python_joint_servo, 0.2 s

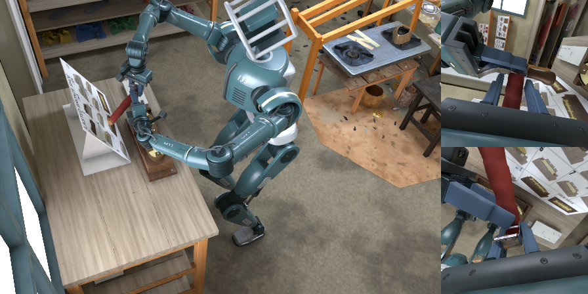R joints 116 28 -99 90 -73 96 18, 481 -123 266, 6 -8 -100, 67 -74 10, 25. L joints 91 26 -103 83 21 39 156, 503 -93 266, -5 -100 3, 1 -3 -100, 39. Torso joints 352. Base. Camera 763 1140 1476, -30 -57 -77, -91 40 7
right.servo_j([2.016, 0.490, -1.722, 1.566, -1.268, 1.679, 0.312])
right.gripper.move(0.025)
left.servo_j([1.581, 0.458, -1.801, 1.454, 0.373, 0.677, 2.729])
left.gripper.move(0.039)
torso.move(0.352)
base.move(0.000, 0.000, 0.000)

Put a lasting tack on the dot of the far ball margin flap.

right.servo_j([2.018, 0.491, -1.721, 1.567, -1.268, 1.678, 0.313])
right.gripper.move(0.000)
left.servo_j([1.581, 0.459, -1.800, 1.455, 0.373, 0.676, 2.729])
left.gripper.move(0.000)
